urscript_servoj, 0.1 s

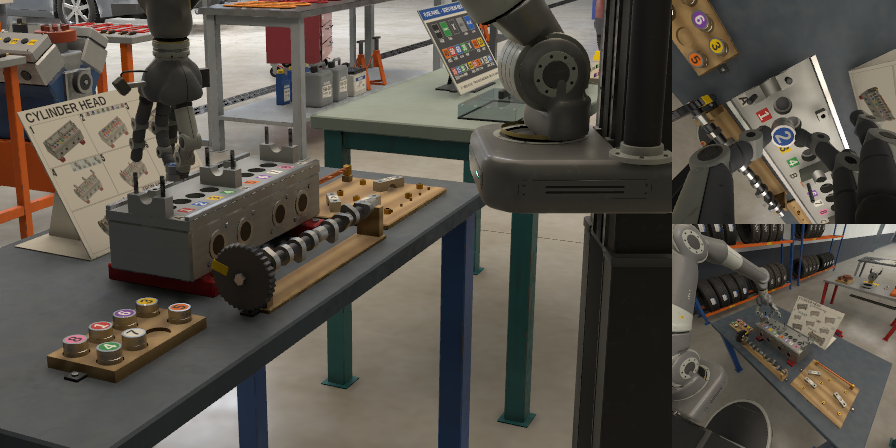R joints -9 34 -19 91 -7 64 25, 656 -62 213, 3 -4 -100, 57 -82 5, 27, tips 0 -27 175, 30 95 177, 0 23 177, -30 95 176. Torso joints 806. Base. Camera 327 1646 614, 3 -96 -29, -100 -3 -1
servoj([-0.1501, 0.5918, -0.3256, 1.5938, -0.1271, 1.1207, 0.4381])
rq_move(210)
set_thumb([0.000, -0.027, 0.175])
set_index([0.030, 0.095, 0.177])
set_middle([0.000, 0.023, 0.177])
set_ring([-0.030, 0.095, 0.176])
set_torso([0.806])
set_base([0.000, 0.000, 0.0000])

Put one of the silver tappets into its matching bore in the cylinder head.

servoj([-0.1079, 0.6326, -0.3194, 1.6030, -0.0934, 1.0551, 0.4152])
rq_move(235)
set_thumb([0.000, 0.008, 0.158])
set_index([0.030, 0.095, 0.176])
set_middle([0.000, -0.027, 0.146])
set_ring([-0.030, 0.096, 0.176])
set_base([0.000, 0.000, -0.0002])
